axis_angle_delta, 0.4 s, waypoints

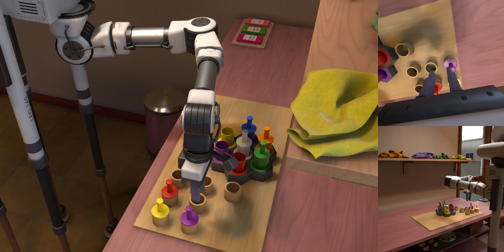R 692 -265 122, 1 0 -100, 1 -100 0, 28. Base. Camera 895 -938 888, -25 74 -62, 95 32 0

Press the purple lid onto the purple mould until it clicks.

position: -1.3 -3.0 -1.1; rotation: -1.00 0.05 -0.03 0.2
base: 0.0 0.0 0.0
